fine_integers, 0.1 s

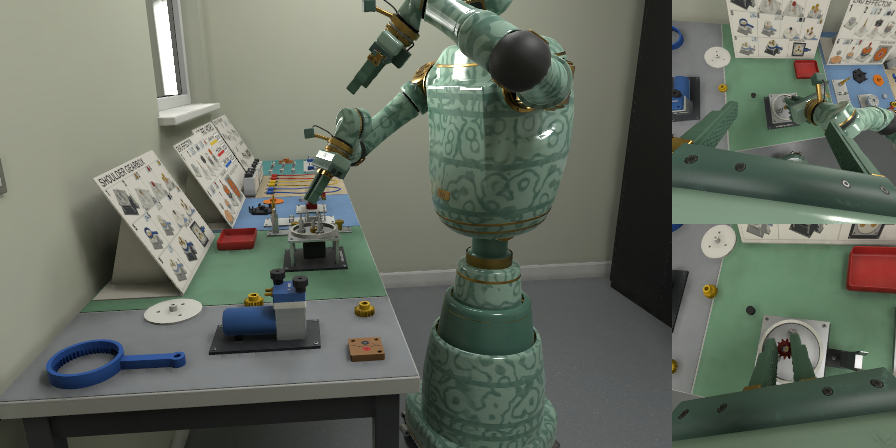R 504 -23 983, 57 6 -82, 9 -100 -1, 17. L 421 109 1250, 52 -41 -75, -55 -83 7, 110. Base. Camera 821 1164 1268, -29 -92 -28, -95 31 -3
50377,-2265,98293,-29601,-1295,-9284,1729,42136,10855,124964,26034,-7431,9539,11000,0,0,0

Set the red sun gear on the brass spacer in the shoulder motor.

50290,-2208,97947,-29726,-1354,-9254,0,42129,10832,124970,26035,-7433,9539,11000,-5,-6,-4
